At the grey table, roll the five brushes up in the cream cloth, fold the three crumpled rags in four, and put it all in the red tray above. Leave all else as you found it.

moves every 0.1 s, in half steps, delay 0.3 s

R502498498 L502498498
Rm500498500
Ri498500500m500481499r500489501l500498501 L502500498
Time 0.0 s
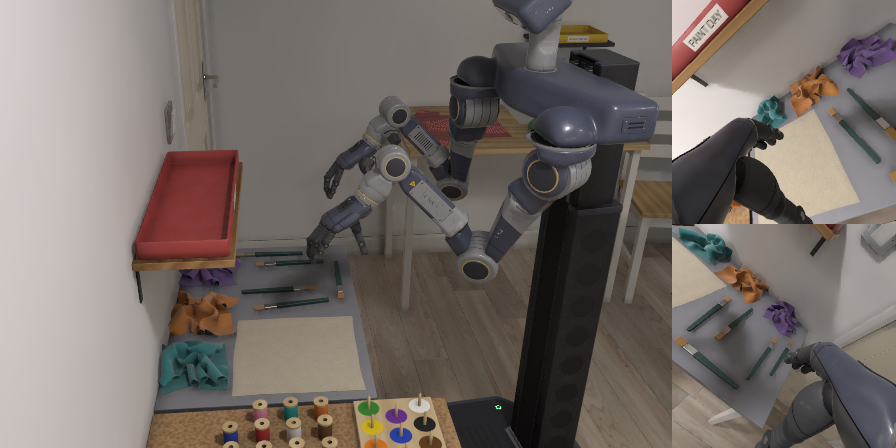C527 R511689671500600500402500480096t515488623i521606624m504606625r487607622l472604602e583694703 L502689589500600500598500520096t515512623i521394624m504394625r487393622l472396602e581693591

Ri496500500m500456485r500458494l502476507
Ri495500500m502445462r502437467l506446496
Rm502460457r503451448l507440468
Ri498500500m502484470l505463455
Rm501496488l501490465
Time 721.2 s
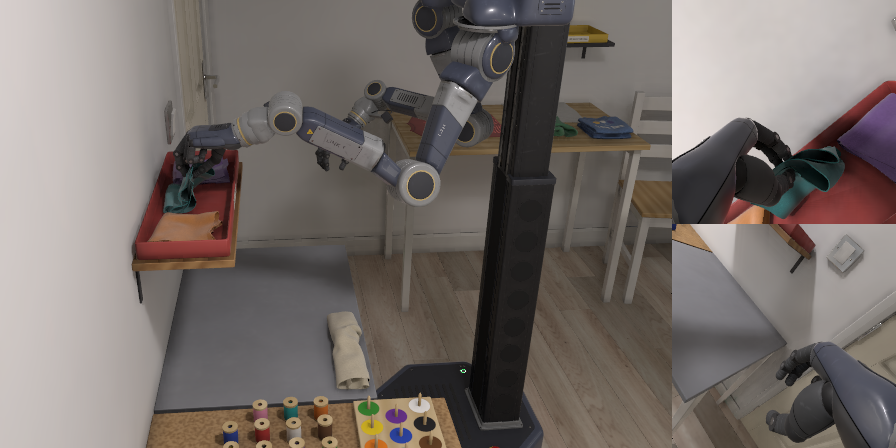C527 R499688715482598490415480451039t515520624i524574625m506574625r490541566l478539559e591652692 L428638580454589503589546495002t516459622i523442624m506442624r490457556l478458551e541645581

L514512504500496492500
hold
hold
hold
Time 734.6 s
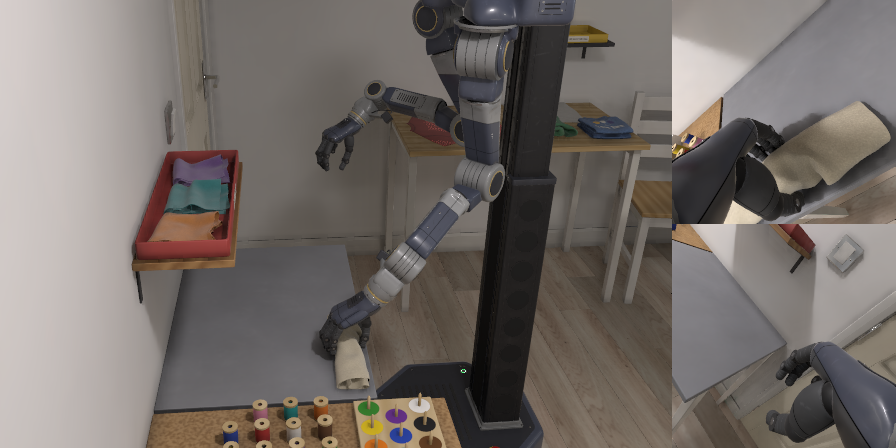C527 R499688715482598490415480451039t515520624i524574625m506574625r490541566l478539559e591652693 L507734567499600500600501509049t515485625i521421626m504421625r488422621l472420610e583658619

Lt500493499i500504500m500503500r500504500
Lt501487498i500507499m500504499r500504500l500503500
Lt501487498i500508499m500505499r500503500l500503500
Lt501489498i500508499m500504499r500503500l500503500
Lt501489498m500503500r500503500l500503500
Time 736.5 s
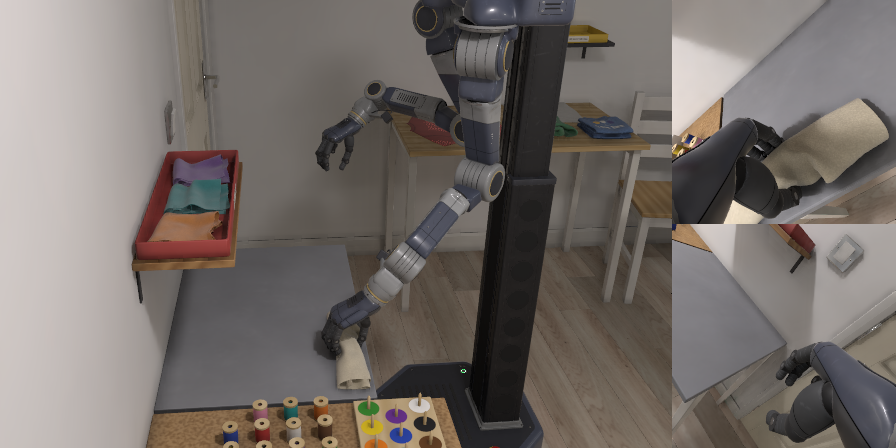C527 R499688715482598490415480451039t515520624i524574625m506574625r490541566l478539559e591652693 L507734567499600500600501509037t516479624i521426625m504428625r488430622l473430610e583658619

L498482500
L498480502
L498478504
L496472504
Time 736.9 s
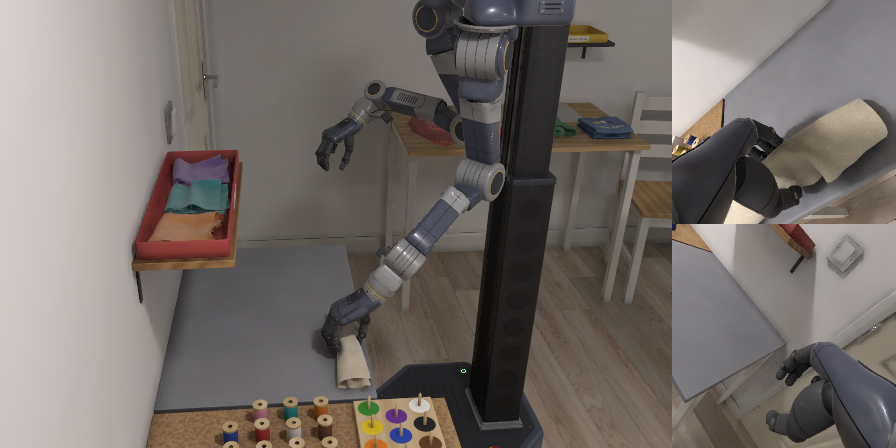C527 R499688715482598490415480451039t515520624i524574625m506574625r490541566l478539559e591652693 L507732567499600500600501509036t516478624i521426625m504428625r488430622l473430610e583658620

L494470506
L492468508
L490466508
L490464510
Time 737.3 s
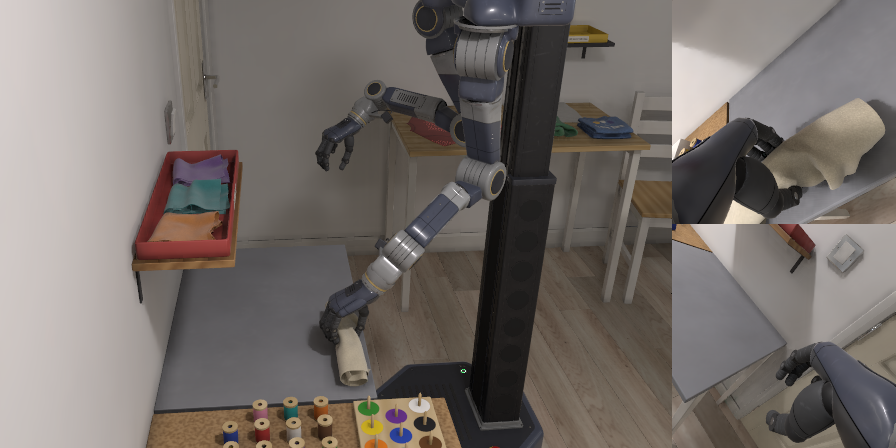C527 R499688715482598490415480451039t515520624i524574625m506574625r490541566l478539559e591652693 L505726568499600500600501509036t516478624i521426625m504428625r488430622l473430610e584657621

L490462510
L488462512
L488462516500500502500
L488462518
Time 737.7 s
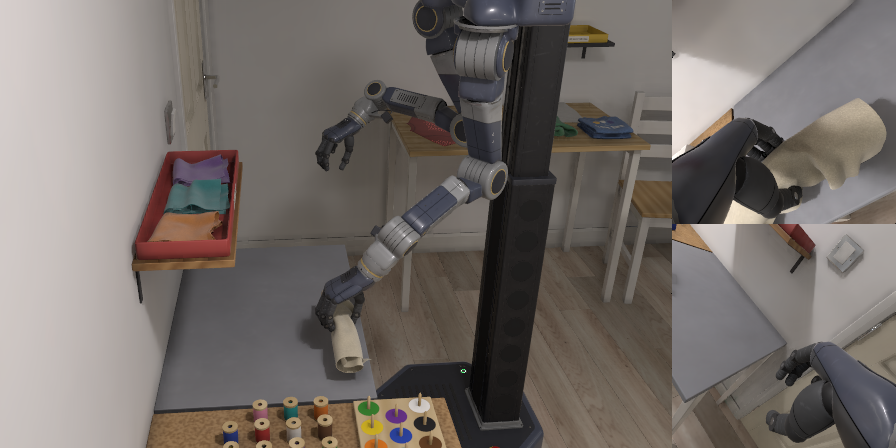C527 R499688715482598490415480451039t515520624i524574625m506574625r490541566l478539559e591652693 L503718570498600500600502509036t516478624i521426625m504428625r488430622l473430610e585657622

L486462518
L484462518500500502500
L486464516
L494476510
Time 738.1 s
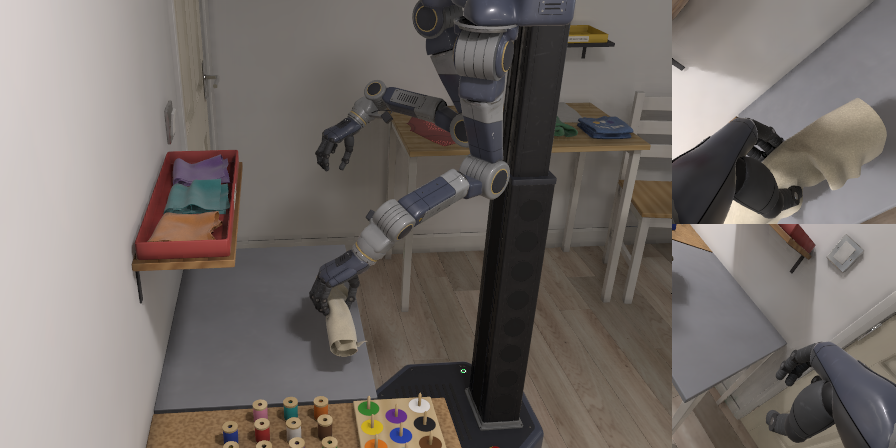C527 R499688715482598490415480451039t515520624i524574625m506574625r490541566l478539559e591652693 L499710573498600500600502509036t516478624i521426625m504428625r488430622l473430610e586657622

L498490504
hold
hold
hold
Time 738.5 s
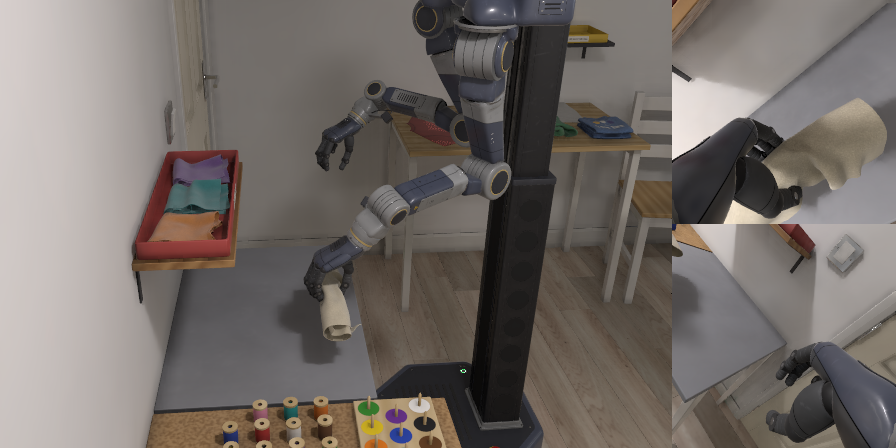C527 R499688715482598490415480451039t515520624i524574625m506574625r490541566l478539559e591652693 L497705576497600500600503509036t516478624i521426625m504428625r488430622l473430610e586657622

hold
hold
L502500498
hold
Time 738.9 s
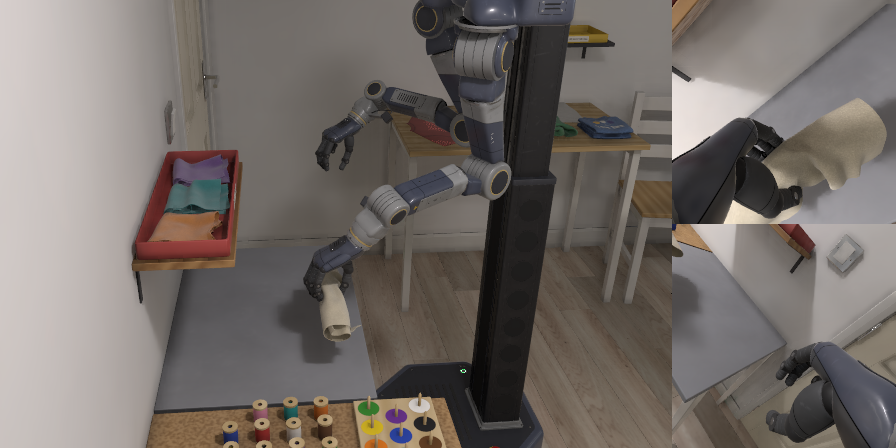C527 R499688715482598490415480451039t515520624i524574625m506574625r490541566l478539559e591652693 L497705576497600500600503509036t516478624i521426625m504428625r488430622l473430610e586657622

hold
hold
hold
hold
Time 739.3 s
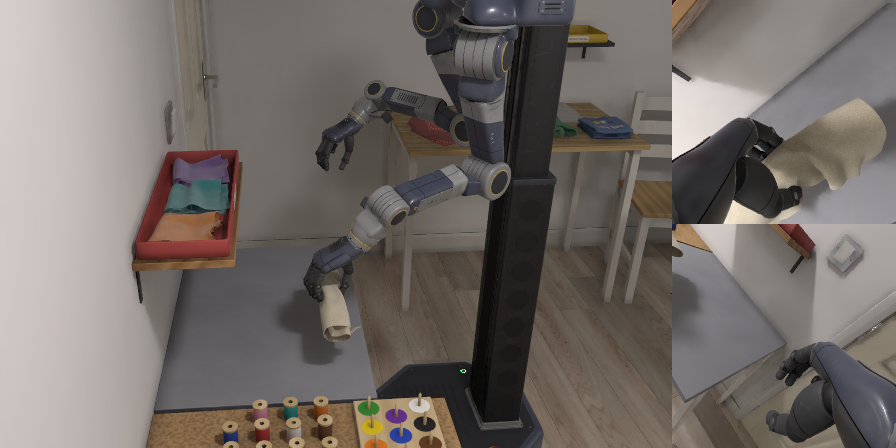C527 R499688715482598490415480451039t515520624i524574625m506574625r490541566l478539559e591652693 L497706575497600500600503509036t516478624i521426625m504428625r488430622l473430610e586657621

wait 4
L496470498500500502500
L492440496
L490428494498500504500
L488430492
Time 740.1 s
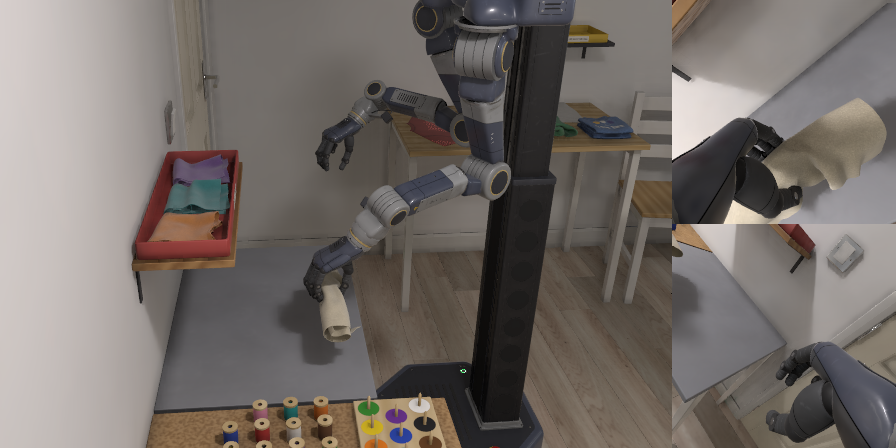C527 R499688715482598490415480451039t515520624i524574625m506574625r490541566l478539559e591652693 L497705575497600500600503509036t516478624i521426625m504428625r488430622l473430610e586657621

L488430492500500502500
L490430494500500502500
L490432494500500504500
L488432494
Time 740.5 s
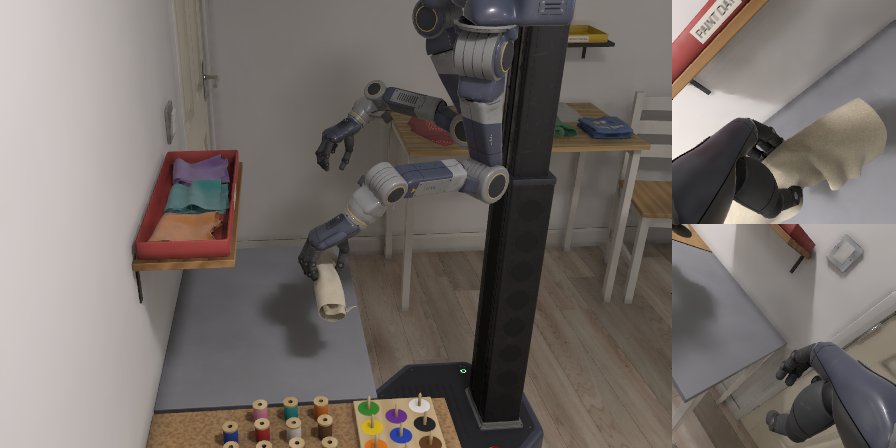C527 R499688715482598490415480451039t515520624i524574625m506574625r490541566l478539559e591652693 L494690574495600499599505509036t516478624i521426625m504428625r488430622l473430610e584658618

L488430494500500502500
L488428494500500504500
L486428494
L484428492500500504500e466496442
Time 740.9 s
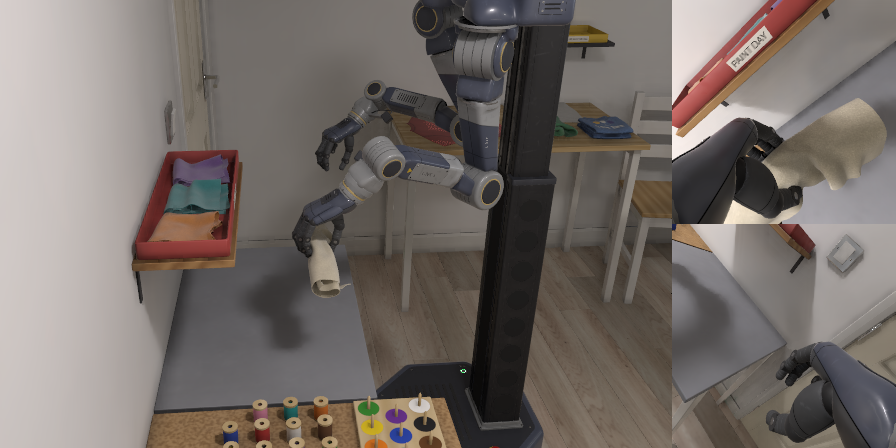C527 R499688715482598490415480451039t515520624i524574625m506574625r490541566l478539559e591652693 L491675572493600499599507509036t516478624i521426625m504428625r488430622l473430610e580659611

L482426492500500504500
L482426492500500504500
L480424494500502506500
L478424494500500506500
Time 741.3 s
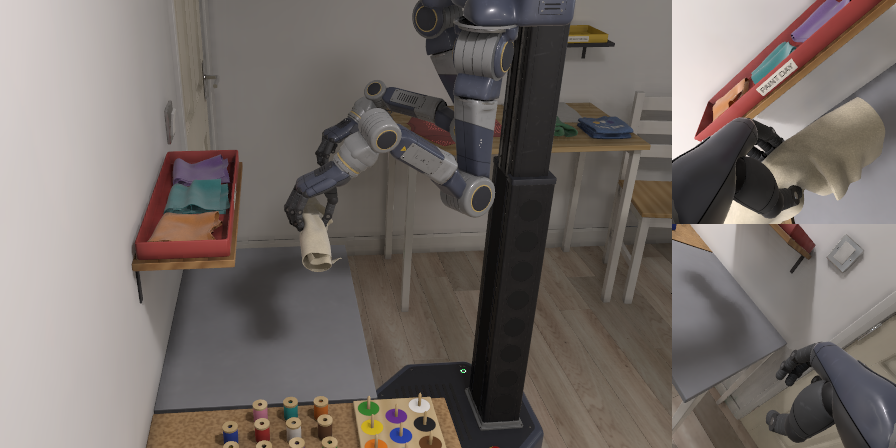C527 R499688715482598490415480451039t515520624i524574625m506574625r490541566l478539559e591652693 L487657570490599499599510509036t516478624i521426625m504428625r488431622l473430610e571658597

L476428494500500504500
L472434494500500504500
L464444494
L454452494500500502500
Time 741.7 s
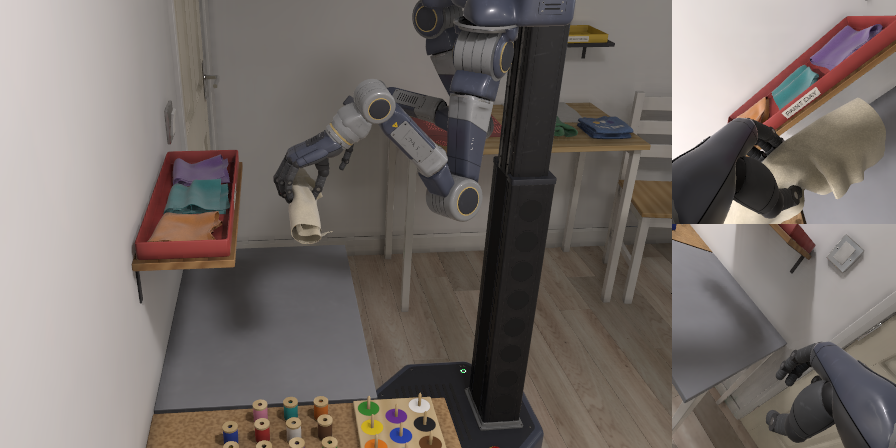C527 R499688715482598490415480451039t515520624i524574625m506574625r490541566l478539559e591652693 L481641569486599499599514509036t516478624i521426625m504428625r488431622l473430610e560653584

L448458494500500504500
L444464496
L442470496
L440474494498500502500
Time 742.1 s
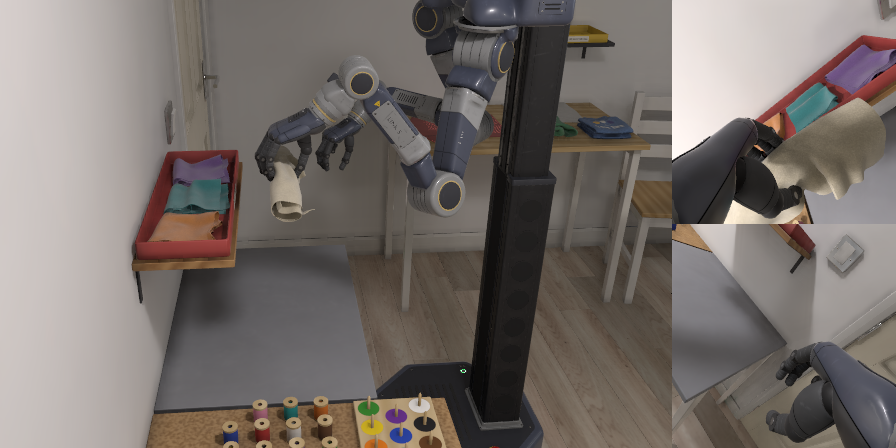C527 R499688715482598490415480451039t515520624i524574625m506574625r490541566l478539559e591652693 L473631567485599499598515509036t516478624i521426625m504428625r488431622l473430610e552648577

L438482494e466468482
L436492494
L434500494
L432504496
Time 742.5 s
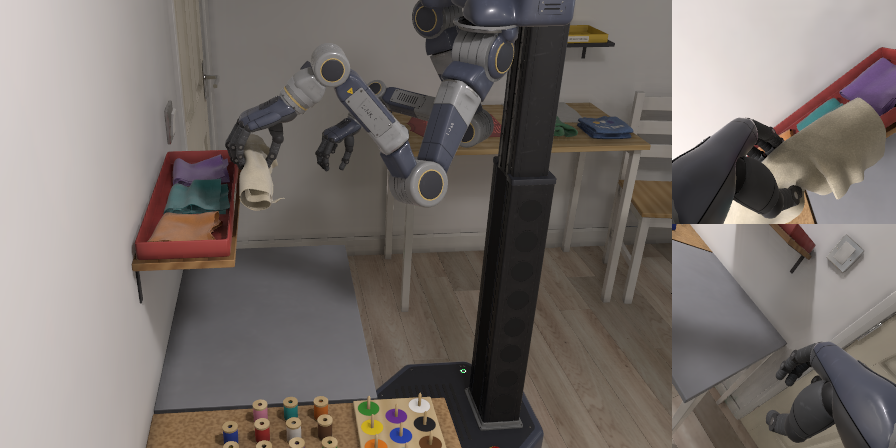C527 R499688715482598490415480451039t515520624i524574625m506574625r490541566l478539559e591652693 L459626565484599499598516509036t516478624i521426625m504428625r488431622l473430610e542640572

L436506496
L440510496
L450514498
L458516498
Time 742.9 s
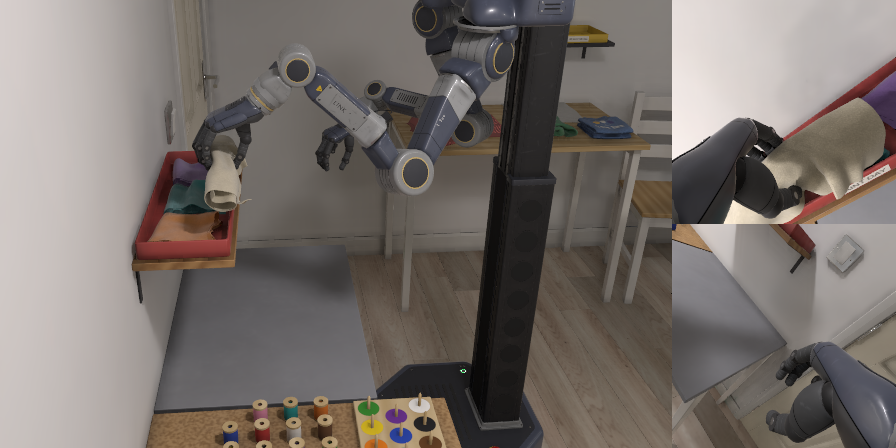C527 R499688715482598490415480451039t515520624i524574625m506574625r490541566l478539559e591652692 L444626564484599499598516509036t516478624i521426625m504428625r488431622l473430610e534634570

L464518498
L468520498
L472520500
L476520500
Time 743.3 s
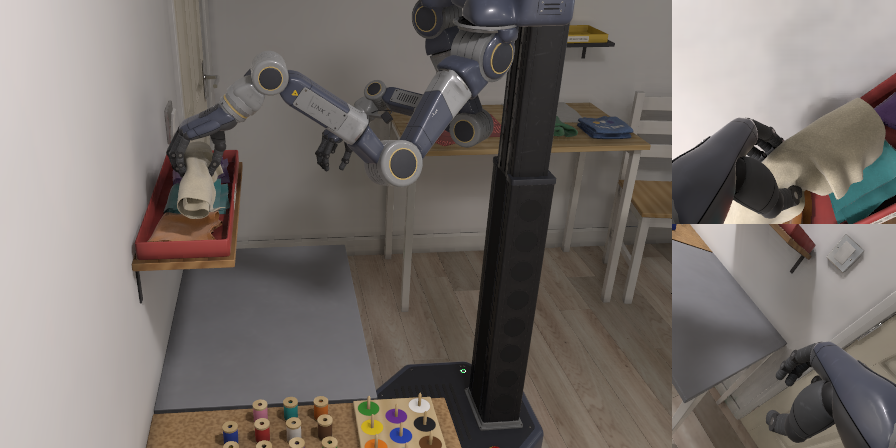C527 R499688715482598490415480451039t515520624i524574625m506574625r490541566l478539559e591652692 L432630563484599499598516509036t516478624i521426625m504428625r488431622l473430610e529629571

L484522500
L490524500
L496526502
L500524502
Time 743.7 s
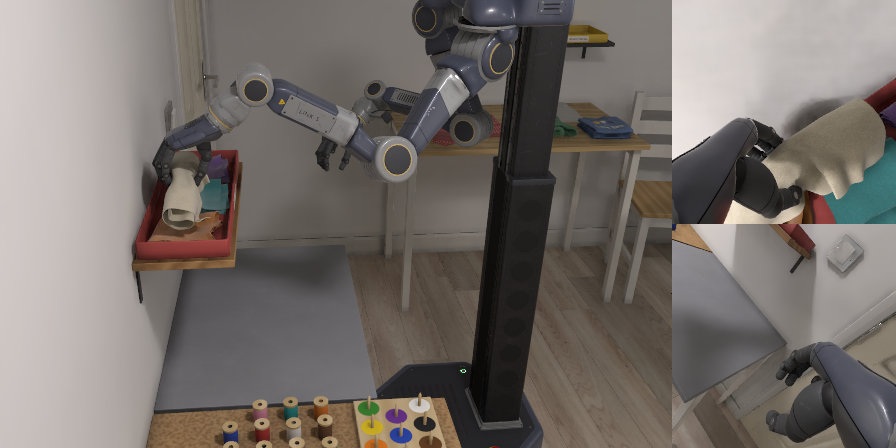C527 R499688715482598490415480451039t515520624i524574625m506574625r490541566l478539559e591652692 L426635562483599498598517509036t516478624i521426625m504428625r488431622l473430610e527628572

L502514502
hold
hold
hold
